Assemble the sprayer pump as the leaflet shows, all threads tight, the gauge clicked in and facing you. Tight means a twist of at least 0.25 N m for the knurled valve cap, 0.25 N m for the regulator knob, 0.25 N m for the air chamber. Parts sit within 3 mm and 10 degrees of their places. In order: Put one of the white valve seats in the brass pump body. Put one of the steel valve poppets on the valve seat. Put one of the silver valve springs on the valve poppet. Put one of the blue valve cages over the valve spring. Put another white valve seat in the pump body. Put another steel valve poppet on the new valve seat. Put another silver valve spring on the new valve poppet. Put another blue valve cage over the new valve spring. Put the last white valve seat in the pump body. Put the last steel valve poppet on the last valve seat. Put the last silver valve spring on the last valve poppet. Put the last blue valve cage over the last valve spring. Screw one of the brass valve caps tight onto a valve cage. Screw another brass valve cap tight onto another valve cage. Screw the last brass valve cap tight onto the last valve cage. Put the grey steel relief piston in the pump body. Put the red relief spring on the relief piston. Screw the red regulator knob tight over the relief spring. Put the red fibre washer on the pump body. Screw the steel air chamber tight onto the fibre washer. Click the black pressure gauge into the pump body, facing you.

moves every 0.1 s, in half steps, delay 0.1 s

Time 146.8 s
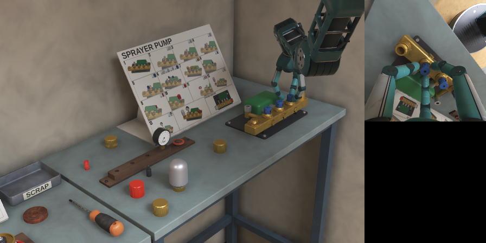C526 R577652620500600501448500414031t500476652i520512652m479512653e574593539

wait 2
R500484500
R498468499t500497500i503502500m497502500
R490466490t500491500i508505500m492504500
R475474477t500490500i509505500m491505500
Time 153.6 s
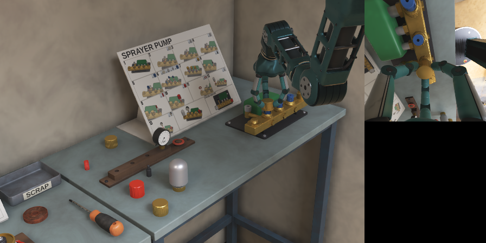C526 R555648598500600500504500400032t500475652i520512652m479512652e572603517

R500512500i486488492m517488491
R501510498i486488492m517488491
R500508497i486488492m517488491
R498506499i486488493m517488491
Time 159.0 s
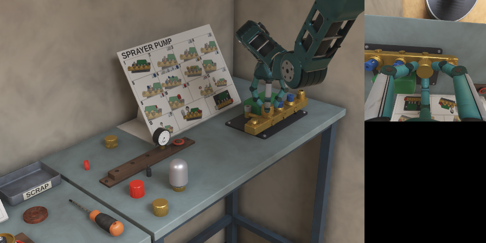C526 R555650598500600500401500488032t500474652i520512652m479512652e562594535

R503498500500522500500
R501498498500504500500
hold
hold
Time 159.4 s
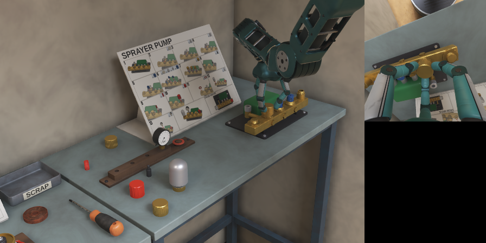C526 R555650598500600500400500507032t500475652i520512652m479512652e561592537

Rt500510497i488493495m513492494
R501498498500490500500t500503499i496498498m505497498
R501498498500452500500t500499500i501500500m499500500
R500500500502410501500t500499500
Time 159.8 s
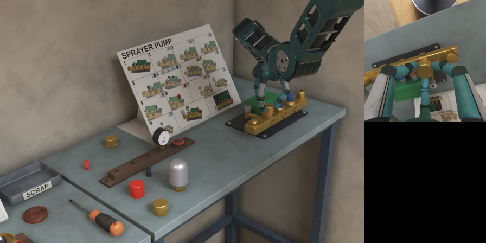C526 R555650598500600500400500492034t500474652i522513652m478513652e561594535

R501500498502392501500t500498500i501501500m498501500
R501498498500388500500t500498500i501501500m498501500
R500500500500388500500
R499500502502390501500t500503500i498499500m503498500
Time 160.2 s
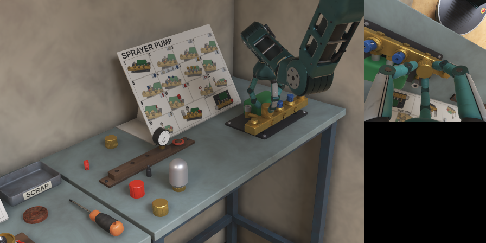C526 R555650598500600499438499421039t500471652i523513652m476514653e567601523

R502500501502390501500t500503499i497498499m504498499
R502500501502396501500t500508497i490494496m511494496
R500500500503436503500t500512495i484491492m516491492
R500498500502486501500t500513495i483490492m517490491
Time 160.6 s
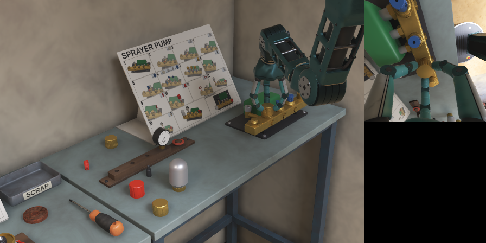C526 R555650598500600500502500400033t500474652i521512652m479512652e572603517

R500498500500544500500
R499500502500588500500
R500498500500606500500
R500498500500610500500
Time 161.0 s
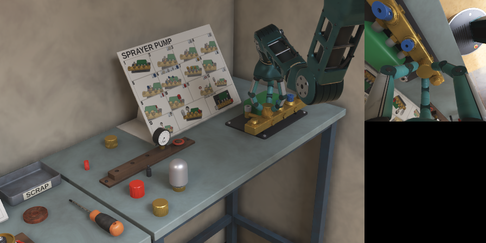C526 R555650598500600500451499413032t500474652i520512651m479512652e568602521

R499500502500612500500
R500498500500612500500t500509497i488493495m512493495
R500498500500612500500t500503499i496498498m504498498
R500498500498596499500t500499500i501500500m499500500
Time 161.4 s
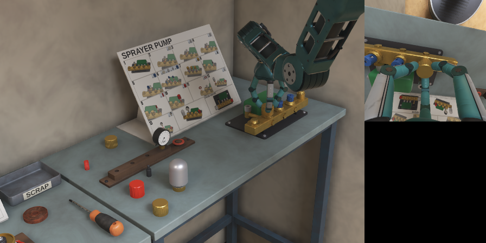C526 R555650598499600501402499478033t500474652i521512652m479512652e563596532

R502498501498516499500t500499500
R500500500498434499500t500498500i501501500m499501500
R500500497500396500500
R501498498500388500500
